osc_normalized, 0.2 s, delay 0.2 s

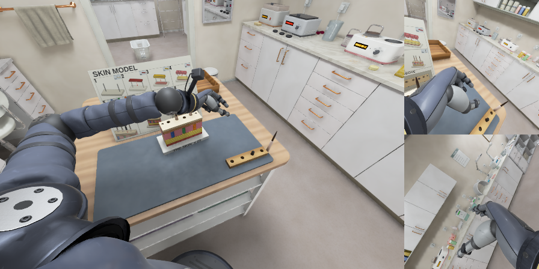R 375 -474 523, 98 -20 0, -20 -97 -11, 96, tips 15 -12 123, 21 106 124, 4 106 125, -13 107 122, -28 104 102. L 565 144 218, 31 -77 -56, -93 -38 1, 18, tips 15 -23 124, 15 -70 125, 6 -44 74, -10 -40 66, -22 -39 59. Base. Head 25 47. Camera 123 34 560, 62 29 -73, 42 -91 0

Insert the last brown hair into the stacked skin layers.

[0.000, 0.000, 0.000, 0.000, 0.000, 0.000, -1.00, 0.000, 0.000, 0.000, 0.000, 0.000, 0.000, 0.000, 0.000, 0.000, 0.000, 0.000, 0.000, 0.000, 0.000, 0.000, 0.041, -0.287, -0.063, -0.003, -0.014, 0.130, 0.62, 0.000, 0.000, 0.000, 0.000, 0.000, 0.000, 0.000, 0.000, 0.000, 0.000, 0.000, 0.000, 0.000, 0.000, 0.000, 0.000, 0.000, 0.000, 0.000, 0.000]
